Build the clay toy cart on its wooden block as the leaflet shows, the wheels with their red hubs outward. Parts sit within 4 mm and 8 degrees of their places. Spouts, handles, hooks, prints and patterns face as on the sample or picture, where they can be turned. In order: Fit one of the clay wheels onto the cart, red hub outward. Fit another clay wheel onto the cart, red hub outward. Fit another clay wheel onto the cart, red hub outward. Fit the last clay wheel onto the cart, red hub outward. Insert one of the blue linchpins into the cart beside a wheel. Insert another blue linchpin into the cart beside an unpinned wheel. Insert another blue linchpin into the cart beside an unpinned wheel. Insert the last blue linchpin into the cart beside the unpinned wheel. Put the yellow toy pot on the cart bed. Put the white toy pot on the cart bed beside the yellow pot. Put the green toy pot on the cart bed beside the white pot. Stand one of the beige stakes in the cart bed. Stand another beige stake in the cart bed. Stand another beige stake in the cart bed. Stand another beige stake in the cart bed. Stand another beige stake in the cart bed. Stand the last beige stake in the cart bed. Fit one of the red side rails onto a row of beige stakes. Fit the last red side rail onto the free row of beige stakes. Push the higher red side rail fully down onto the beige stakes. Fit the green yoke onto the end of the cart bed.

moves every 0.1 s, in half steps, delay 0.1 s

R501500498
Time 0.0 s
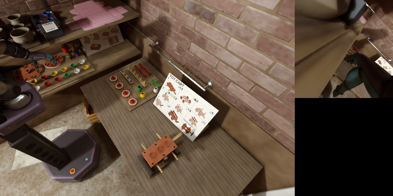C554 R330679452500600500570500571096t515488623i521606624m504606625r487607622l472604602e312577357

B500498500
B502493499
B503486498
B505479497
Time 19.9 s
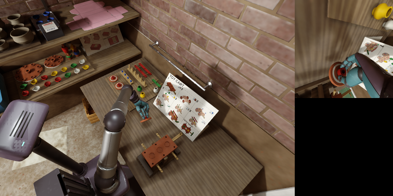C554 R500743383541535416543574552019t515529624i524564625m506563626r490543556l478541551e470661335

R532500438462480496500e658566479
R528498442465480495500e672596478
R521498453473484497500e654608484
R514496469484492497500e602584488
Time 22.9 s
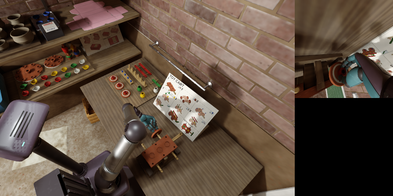C554 R516741358561498421557571542019t515529624i523564625m506563625r490543556l478541551e490664324

hold
hold
R508498486
R515498476
R524498467
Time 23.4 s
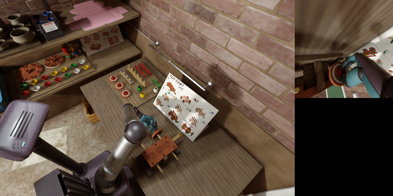C554 R517741357561498421557571542019t515529624i523564625m506562625r490543556l478541551e490663323

R524498465
R522498466
R520498470
R512498479
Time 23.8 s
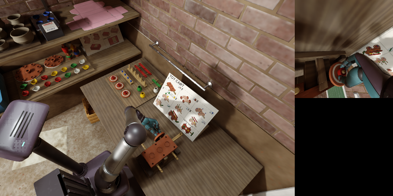C554 R521741352561498421557571542019t515529624i523564625m506563625r490543556l478541551e490661318

hold
hold
R499500497
hold
hold
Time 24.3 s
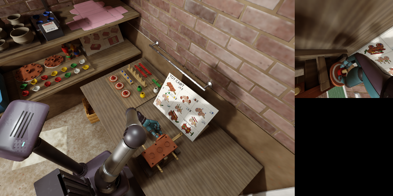C554 R522741350561498421557571542019t515529624i523564625m506563625r490543556l478541551e490661317

hold
Rt500514496i499493498m500493497
Rt501500500i500500501m500499500
Rt500498500i500502500m500502500
Rt500496500i500504500m500504500
Rt500490499i500510499m500511499r500499502l500499501
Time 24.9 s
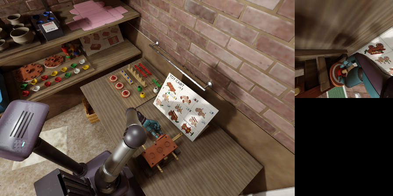C554 R522741350561498421557571542023t515527624i524566626m506565626r490543556l478541551e490661317

Rt500488500i500515499m500515499r500496504l500499504
Rt500491500i500509500m500511500r500499505l500499503
Rt500496500i500503500m500504500r500499503l501499506
Rr500501504l501499504
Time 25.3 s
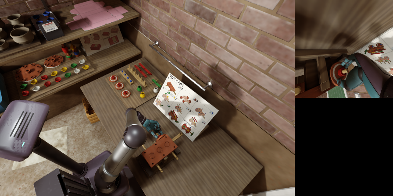C554 R522741350561498421557571542048t515516624i524579625m506579625r490541560l478540554e490661317

Rl501499504
R495498506r500501503l500500502
R485498519r500500502
R472498533l500500501
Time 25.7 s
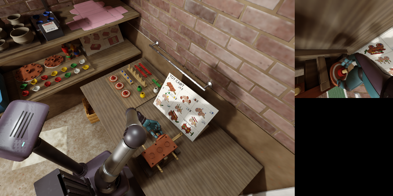C554 R521741351561498421557571542047t515516624i524578625m506578625r490542564l479539559e490661318

R463496543r500499501
R454486543502500501500r500499501
R447472540505500502500
R436456535509502504500r500499501
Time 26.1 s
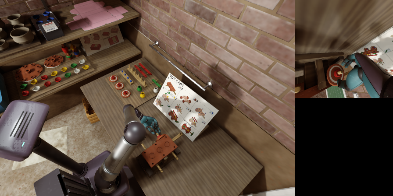C554 R514740359561499421556571543047t515516624i524578625m506578625r490541565l478539560e488663324

R427440531511502505500e457476498
R423436529510502507500e445470495
R427438526510502507500
R438448521510502507500
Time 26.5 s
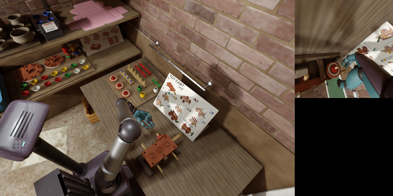C554 R501730365560507420554570546047t515516624i524578625m506578625r490540566l478539560e480658323

R453460516
R470474508505502502500
R485486504
hold
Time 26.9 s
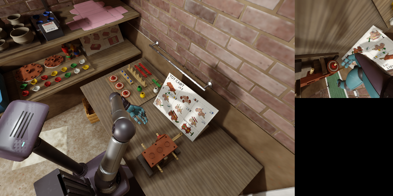C554 R494725368559511420553569549047t515516624i524578625m506578625r490540566l478539560e477657323

hold
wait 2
R500500500
R504502506507500499500
R508506517515498496500
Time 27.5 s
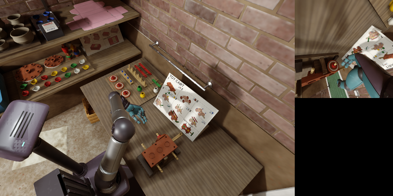C554 R494724368559511420553569549047t515516624i524578625m506578625r490540566l478539560e477657323

R513510530526498492500
R517516545535496491500e495500506
R521518560544496489500e492500507
R525518572552494491500e490500507
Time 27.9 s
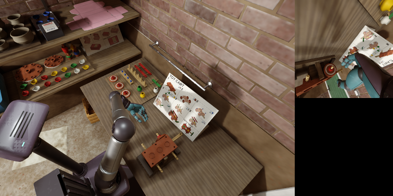C554 R497727374561521423555558559047t515516624i524578625m506578625r490540566l478539560e477657324

R525518586561492490500e492500507
R525514601569490492500e492500507
R525510616577488495500e491502509
R519504629582484497500e491502511
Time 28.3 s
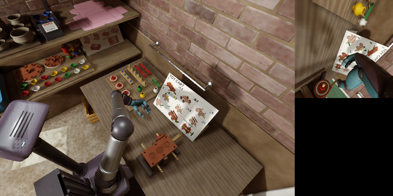C554 R502731394566547441555524580047t515516624i524578625m506578625r490540566l478539560e475657326

R511496641586480503500e488502512
R502488648586476508500e488502512
R489480653587472515500e487502514
R475474653585468521500e487504514
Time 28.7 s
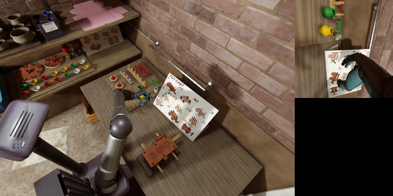C554 R504731418569567474546487588047t515516624i524578625m506578625r490540566l478539560e473658328

R457470650581462530500e485502515
R442468640573456537500e483502514
R424468626564452544500e483502514
R410474609551450547500e483504514
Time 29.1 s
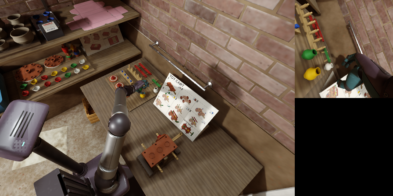C554 R496727446556579524532453582047t515516624i524578625m506578625r490540566l478539560e470658331

R398482590538450552500e482504516
R392488570525450553500e479504517
R386494550511450553500e479504517
R385500532498452548500e477504516
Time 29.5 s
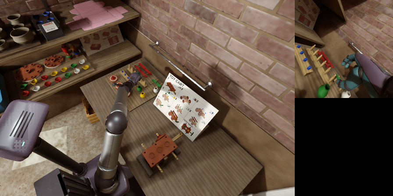C554 R477724463519582553524443579047t515516624i524578625m506578625r490540566l478539560e466659333

R388504516487456538500e475506517
R397510504478464530500e470504517
R411514493471472522500e468504517
R429518483465480515500e467504516
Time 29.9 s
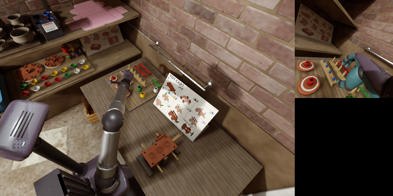C554 R455726466485588545514457589047t515516624i524578625m506578625r490540566l478539560e461659336

R448522474464490508500e466504511
R467522472462500503500e466502511
R483520470462508496500e467502509
R498514471464514493500e469502510
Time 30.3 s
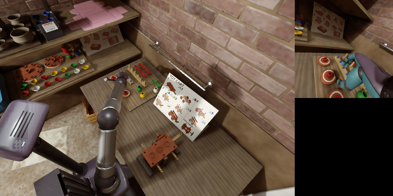C554 R447730462480595526512476596047t515516624i524578625m506578625r490540566l478539560e456660338

R510510472467520490500e470504508
R520504474473524488500e471504507
R526500477478526486500e473504506
R527496479482526486500e478502505
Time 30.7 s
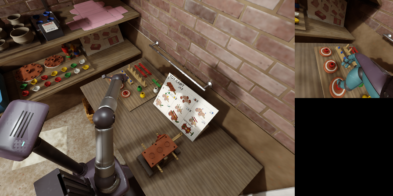C554 R450733457488599509522494597047t515516624i524578625m506578625r490540566l478539560e451660339

R525490483486524487500e480502504
R524488485490522489500e482502505
R518490488493518490500e485502504
R516490489495516491500e489502504
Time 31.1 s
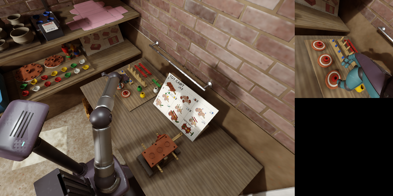C554 R455732454496600502536500593047t515516624i524578625m506578625r490540566l478539560e448660339

R510492493497510492500
hold
hold
hold
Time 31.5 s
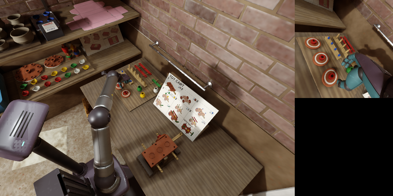C554 R456731453500600500542500591047t515516624i524578625m506578625r490540566l478539560e447660340

R500520496500506500500
R500544496500512500500
R500574496500518500500
R499590497502522501500
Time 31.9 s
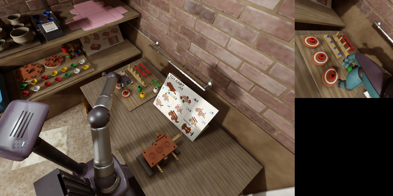C554 R457737453500600500547500588047t515516624i524578625m506578625r490540566l478539560e445661341

R499588497502520501500
R499578497500516500500
R499560497
R500548496500504500500
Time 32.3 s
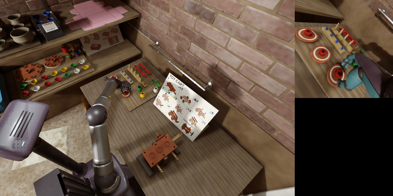C554 R456753453500600500556500583047t515516624i524578625m506578625r490540566l478539560e440666346

R499528497
hold
R501502498
hold
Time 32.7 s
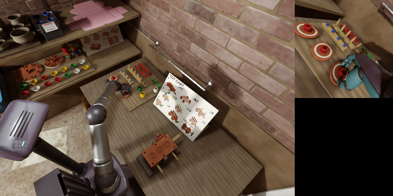C554 R456756453500600500556500583047t515516624i524578625m506578625r490540566l478539560e440667347

hold
Rt500504500i500496500m500496500
R499498497
Rt500504500i500496500m500496500
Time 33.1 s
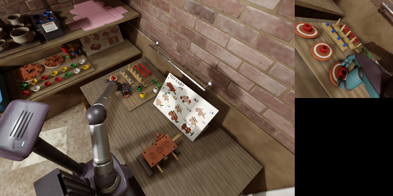C554 R457756453500600500556500583042t515518624i524575625m506575625r490540566l478539560e440667347

Rt500504500i500496500m500496500
Ri500496500m500496500
Rt500503500i500496500m500496500
Rt500503500i500496500m500496500
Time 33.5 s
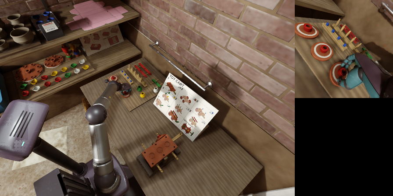C554 R456756453500600500556500583034t515521624i524571625m506570625r490540566l478539560e440667347

Rt500503500i500496500m501496500
Rt500504500i500496500m501496500
Rt500504500i500496500m500496500
Rt500504500i500496500m500501500
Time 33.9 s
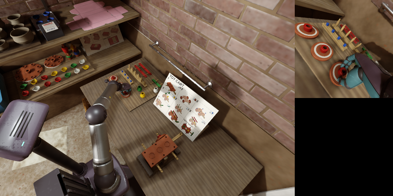C554 R456756453500600500556500583027t515524624i524567625m507566625r490540566l478539560e440667347

Rt500504500i500496500m500501500
Rt500504500i500501500
Rt500504500
Rt501505499i499497499m500497499
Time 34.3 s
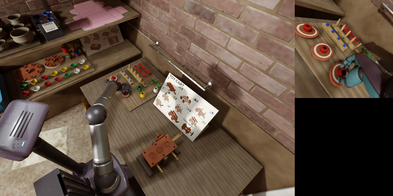C554 R456756453500600500556500583024t515527624i524566625m507567625r490540566l478539560e440667347

Rt501515496i499490498m499492498r500500498l501500498
Rt502524491i498485496m499488495r500500497
Rt503526490i498485495m499488495l501500497
Rt503527490i498485495r500500497
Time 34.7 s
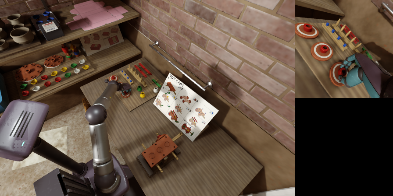C554 R456756453500600500556500583019t515530624i524564625m506564624r490540564l479539558e440667347

Rm500489496r500500497l501500497
Rr500500497
Rr500500497l500500498
Rr500500497l500500498
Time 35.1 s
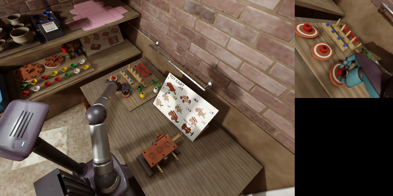C554 R456756453500600500556500583019t514530624i525564625m506564625r490540560l479539555e440667347

hold
R501486498t503518494i497489497m500493497r500501498l500501498
R501466498l500501498
R508446488502504505500
